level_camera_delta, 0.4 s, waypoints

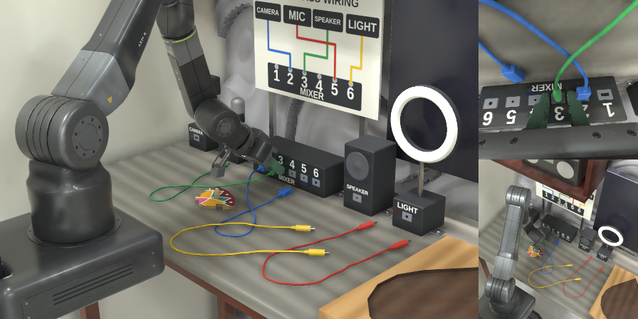R 60 634 1565, 55 69 47, -66 0 75, 26. Base. Camera 679, -1 36 93, 100 3 0

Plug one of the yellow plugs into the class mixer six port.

R483454461503502497500 B500500500
